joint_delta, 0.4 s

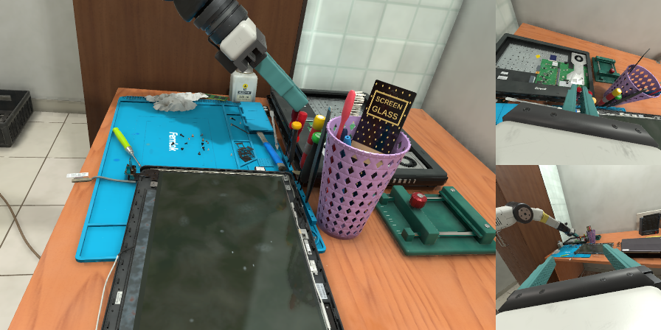R joints 19 40 1 123 87 77 13, 562 -24 256, 30 95 -7, 95 -30 1, 110. L joints 33 69 -28 48 75 19 -57, 770 745 114, 65 42 -63, 61 -79 10, 11. Camera 1041 243 343, -48 69 -54, 77 62 12

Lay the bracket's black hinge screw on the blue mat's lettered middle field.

L500502502499501498500489
